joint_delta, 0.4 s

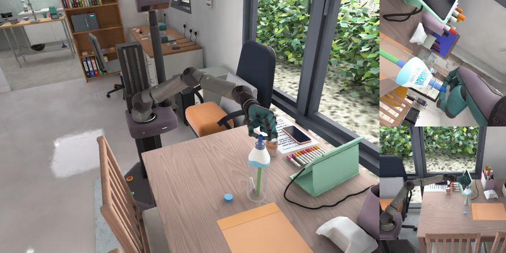R joints -53 62 -62 43 -9 25 -22, 807 288 282, 71 -68 -18, 69 72 -2, 3, tips 17 34 106, 19 58 107, 6 45 63, -10 43 56, -22 42 51. Torso joints 482. Camera 1396 -120 780, -82 24 -53, 33 94 -8

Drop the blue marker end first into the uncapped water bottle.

R500500500500500500500499t500499500i500501500m500500500r500500500l501499501
